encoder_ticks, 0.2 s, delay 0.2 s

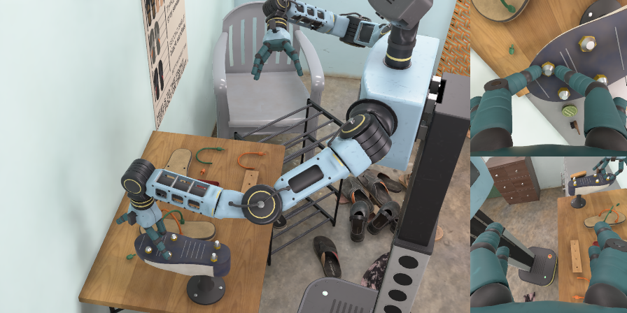R joints 48 51 -34 108 -55 88 -135, 389 -101 418, -30 80 -51, 95 24 -19, 112, tips 19 -66 131, 19 66 131, -19 66 131, -19 -66 131. L joints 49 40 -29 56 -132 96 158, 558 436 183, 0 0 -100, -95 32 0, 15, tips 18 15 132, 19 -16 131, -19 -92 115, -19 92 115. Torso joints 866. Base. Camera -13 1266 1341, 27 -70 -66, -93 -37 0
2594,2627,1656,3280,1417,3047,511,112,19,-66,131,19,66,131,-19,66,131,-19,-66,131,2610,2502,1720,2690,541,3143,3851,15,18,15,132,19,-16,131,-19,-92,115,-19,92,115,866,0,0,2048

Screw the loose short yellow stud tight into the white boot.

2596,2624,1654,3276,1416,3048,510,112,19,-66,131,19,66,131,-19,66,131,-19,-66,131,2614,2498,1718,2682,539,3141,3849,0,18,4,130,19,-9,130,-19,-92,115,-19,91,116,866,0,0,2048
